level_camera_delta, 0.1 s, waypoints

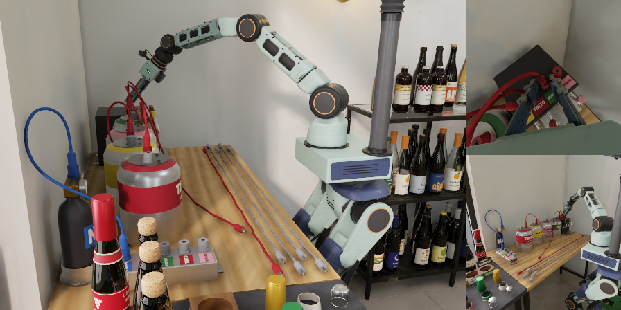R -407 305 1784, -62 77 15, 23 0 97, 30. Base. Camera 551, 0 29 96, 100 0 0

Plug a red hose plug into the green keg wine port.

R500498499500500499501 B500500500
